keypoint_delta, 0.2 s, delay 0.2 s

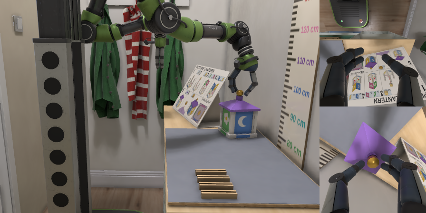R 339 192 1132, -11 99 9, -74 -15 66, 36, tips 0 -27 146, 12 26 147, -12 26 146. L 5 115 1421, 1 100 0, 10 0 99, 41, tips 0 30 145, 12 -28 147, -12 -28 146. Base. Camera 395, 0 23 97, 100 -1 0

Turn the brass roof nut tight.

R504500513503499516484501433t500501500i500500500m500500500 L500500500500500495501500504t500499500i500500500m500500500 B500500500
